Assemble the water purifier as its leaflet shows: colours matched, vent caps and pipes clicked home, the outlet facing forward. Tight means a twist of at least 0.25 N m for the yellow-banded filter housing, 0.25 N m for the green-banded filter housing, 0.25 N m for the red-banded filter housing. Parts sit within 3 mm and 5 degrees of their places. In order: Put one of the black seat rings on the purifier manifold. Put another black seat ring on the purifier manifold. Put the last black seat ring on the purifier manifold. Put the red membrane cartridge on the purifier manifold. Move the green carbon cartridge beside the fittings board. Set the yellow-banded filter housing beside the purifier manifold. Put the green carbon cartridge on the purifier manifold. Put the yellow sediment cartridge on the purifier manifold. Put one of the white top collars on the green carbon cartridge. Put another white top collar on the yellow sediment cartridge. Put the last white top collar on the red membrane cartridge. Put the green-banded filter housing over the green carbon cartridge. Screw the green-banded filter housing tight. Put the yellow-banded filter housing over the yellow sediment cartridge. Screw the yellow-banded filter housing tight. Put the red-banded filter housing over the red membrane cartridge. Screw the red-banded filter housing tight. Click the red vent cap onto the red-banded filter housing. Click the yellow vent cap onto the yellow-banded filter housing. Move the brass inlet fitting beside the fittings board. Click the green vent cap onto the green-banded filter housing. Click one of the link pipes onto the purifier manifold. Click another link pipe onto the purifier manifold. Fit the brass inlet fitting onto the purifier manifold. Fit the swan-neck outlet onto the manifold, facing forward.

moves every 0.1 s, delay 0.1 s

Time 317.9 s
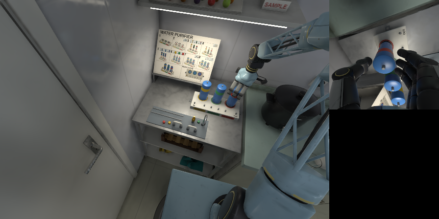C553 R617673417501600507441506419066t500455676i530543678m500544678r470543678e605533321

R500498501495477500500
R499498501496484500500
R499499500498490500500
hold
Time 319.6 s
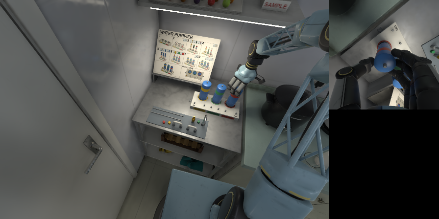C553 R617672418500600500412500453051t500464675i530526676m500538678r470521675e602535325

R497499499500548500500t500531489m500478495r500494499
R497499499499547499500r500495499
R496499500499547499500m500479495
R496499500500548499500t500530490i500490497r500496499
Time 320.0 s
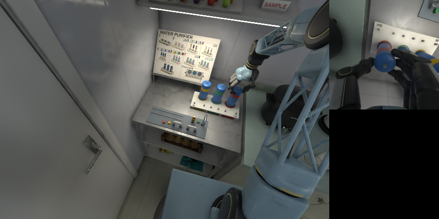C553 R618672418500600500403500524050t500464675i530526676m500538678r470520675e594534328

R496499501500548500500
R496499501500547500500t500529491i500491498m500480496
R496499502500547499500r500497500
R496499503500548499500
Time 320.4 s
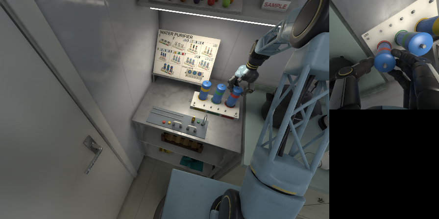C553 R618672417499600500444500583051t500464675i530526677m500538678r470520675e586534331

R497500503500548499500t500528491i500492498m500481496
R497500503500547500500
R497500504500547500500t500527491i500493498m500483496r500499499
R498500504500548500500i500494498e476506510
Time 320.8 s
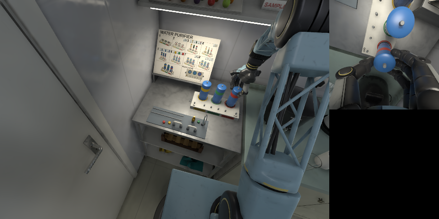C553 R618673417500600500513500599051t500463676i530525677m500537678r470520676e578534334

R498500504500548500500t500526492e476506510
R498500504500547500500r500499500
R499500504500547500500t500527491
R499500504499548499500
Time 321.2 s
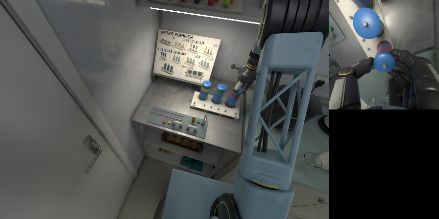C553 R617673417499600500576500565051t500463676i530526677m500537678r470520675e569536337

R500500504499548499500
R501500504500547500500
R501500504501547500500
R502500503500548500500
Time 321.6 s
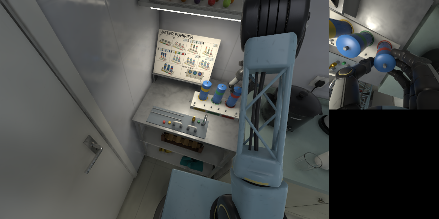C553 R617673417500600500600500498051t500464676i530526677m500538678r470521676e561538340

R502500503500547500500
R502500502500546499500i500492498m500481496r500497499e479512509
R502500501500546499500
R502499501500546500500
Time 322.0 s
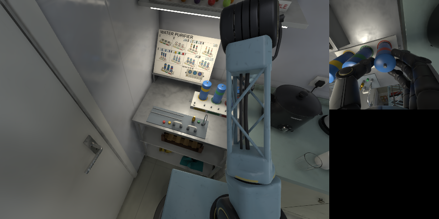C553 R617673417500600500574500433051t500464675i530526677m500538678r470521676e552542344

R503500500500546500500
R502500500500546500500
R502500499500546500500e481514509
R502500498500545500500
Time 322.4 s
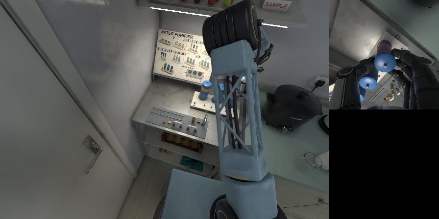C553 R617673418500600500513500401051t500465675i530527677m500538678r470521676e544548347

R501500498500544499500
R501500498500543499500
R500499498500537500500
R500499498500529500500
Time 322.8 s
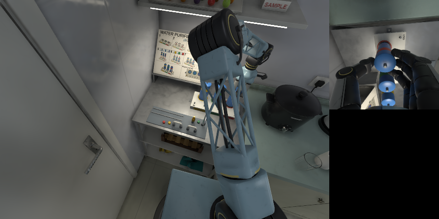C553 R617673418500600500450500414051t500464675i530527677m500538678r470521676e536555350

R499499497500516500500
R499499497500505500500
hold
hold
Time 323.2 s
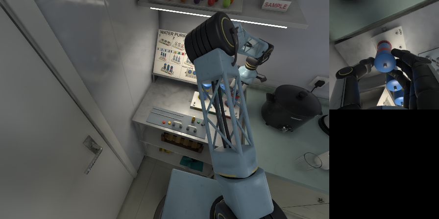C553 R617673418500600500433500426051t500464675i530526677m500538678r470521676e534557351

R499499498t500513497i500496499m500490498r500498499
Rt500501500i500499500m500499500r500500501
R499499498500499500500t500499500i500501500m500501500r500501500
hold
R500500499500499500500t500501500i500502500m500501500r500502500
R500500499500497500500t500501500i500502500m500502500r500502500
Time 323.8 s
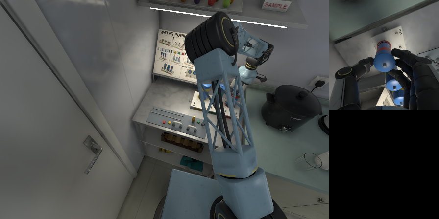C553 R617673418500600500433500426055t500461676i530528677m500539678r470522676e534557352

R500500499500488500500t500497499i500506500m500505500r500506500
R500500499500477500500t500492499i500513500m500508500r500514501e505495497
R500500500500467500500t500491499i500512501m500506500r500517502
R501500500500460500500t500494500i500509501m500503500r500514502
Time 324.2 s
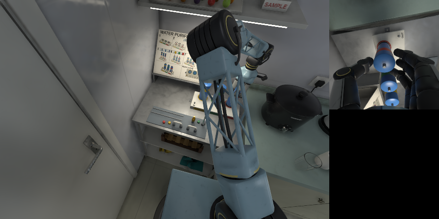C553 R617673418500600500454500411065t500457675i530536677m500545678r470531676e536555351

R501499500500456500500t500499501m500499500
R501499500500455500500t500502501m500498500r500504500
R500500500500455500500m500497500r500502500
R501500500500455501500m500497500e517488493
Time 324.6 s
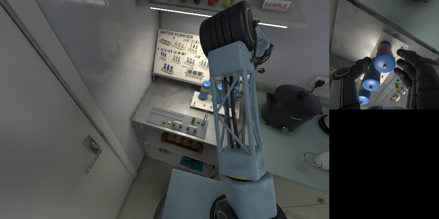C553 R617673418500600500519499402068t500454676i530542678m500545678r470542678e543549348

R501499500500454501500t500501500
R501499500501454500500
R501500500501455500500
R500499500500455501500
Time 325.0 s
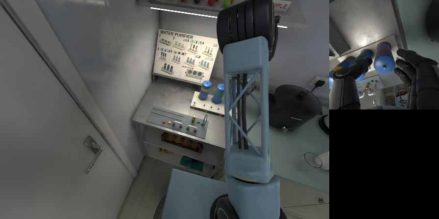C553 R618673418500600500578500437065t500455676i530542678m500543678r470542678e551544345

R500499501500453501500
R500499500500453500500e517492493
R500500500500453500500
R499500501500453501500
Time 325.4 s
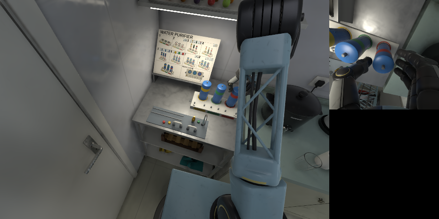C553 R618673418500600500600500504065t500455676i530542678m500543678r470542678e559540341

R501500500500453501500
R501500500500452500500
R499499500500452500500
R499499500500453501500
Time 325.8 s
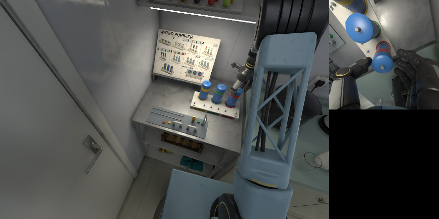C553 R618673418501600500572500570065t500455676i530542678m500543678r470542678e568537338

R500500500500453501500e517496494
R500500501500453501500
R499500500500453501500
R501499500501453500500
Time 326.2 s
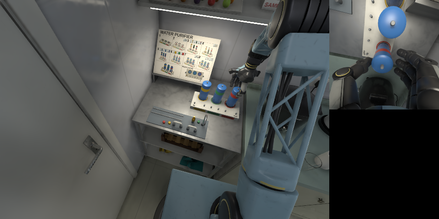C553 R617673418500600499507501600065t500455676i530542678m500543678r470542678e576535335

R500499500501452500500
R499500500500452501500
R500500499500453501500
R500500499500453500500
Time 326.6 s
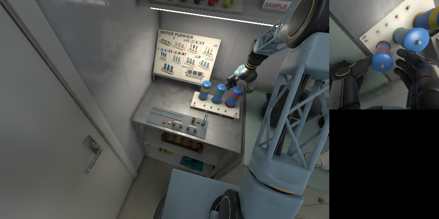C553 R618673418500600500439500579065t500455676i530542678m500543678r470542678e585534332

R498500499500452500500i500501500
R499500500500453500500
R501500499500453500500e516502494
R500500499500453500500
